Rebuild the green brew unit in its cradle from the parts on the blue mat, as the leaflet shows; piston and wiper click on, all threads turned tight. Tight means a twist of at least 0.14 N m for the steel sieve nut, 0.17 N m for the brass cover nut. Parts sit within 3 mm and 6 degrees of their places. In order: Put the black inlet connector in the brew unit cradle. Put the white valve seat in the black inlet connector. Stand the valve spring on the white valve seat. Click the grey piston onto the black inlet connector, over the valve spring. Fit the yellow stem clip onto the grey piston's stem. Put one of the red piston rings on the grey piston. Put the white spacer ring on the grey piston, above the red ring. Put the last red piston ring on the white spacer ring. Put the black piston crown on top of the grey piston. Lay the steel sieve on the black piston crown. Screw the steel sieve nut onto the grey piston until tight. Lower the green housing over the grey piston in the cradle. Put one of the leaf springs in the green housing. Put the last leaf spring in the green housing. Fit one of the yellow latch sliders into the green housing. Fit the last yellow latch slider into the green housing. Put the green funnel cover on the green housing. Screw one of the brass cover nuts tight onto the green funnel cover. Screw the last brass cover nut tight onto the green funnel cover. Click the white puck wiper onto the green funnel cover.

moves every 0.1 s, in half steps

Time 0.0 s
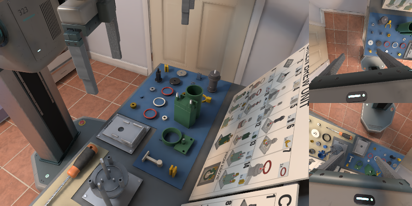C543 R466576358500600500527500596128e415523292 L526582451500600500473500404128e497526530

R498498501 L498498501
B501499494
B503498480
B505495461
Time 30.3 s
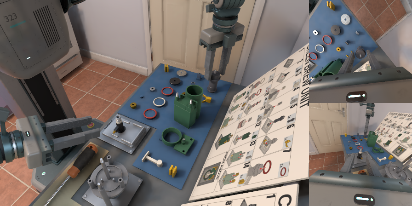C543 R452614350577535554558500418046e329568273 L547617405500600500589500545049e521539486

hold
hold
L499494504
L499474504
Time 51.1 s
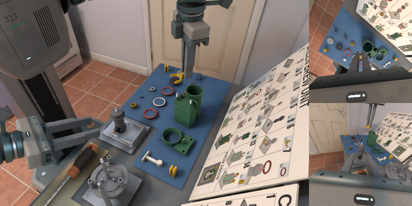C543 R452614350577535554558500418046e329568273 L517599384501600500534500406011e521539468

L399506483499402502500
L399506483499402502500e489476466
L399506483499402502500
L400504481498402501500
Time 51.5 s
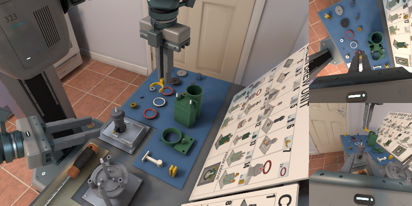C543 R452614350577535554558500418046e329568273 L500601380500600500579500438011e519535463

L401504483498400499500
L401504483500400500500
L401504483499400502500
L399506483499402502500e474464445
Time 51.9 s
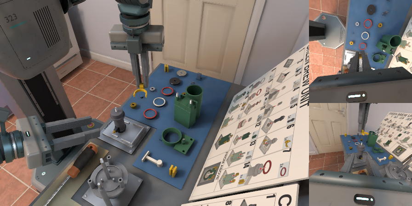C543 R452614350577535554558500418046e329568273 L484602376501600500600499491011e516531455

L399504483499402502500
L399504483499402502500
L401504483500402500500
L401510481500402500500
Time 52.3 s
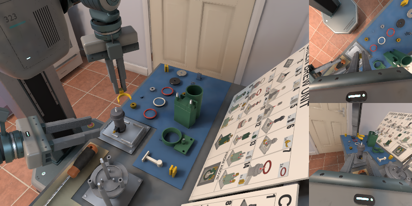C543 R452614350577534554558500418046e329568273 L467603373500600500589500546011e510524445

L403528482500404500500
L411552484498412501500
L434584490498436501500
L462604496498460501500e489540449
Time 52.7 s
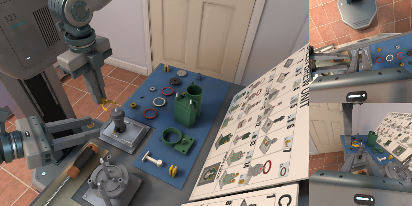C543 R452614349577534554558500418046e329568273 L453608370500600500559500580011e504521433

L484602500
L495584503
L498550501
hold
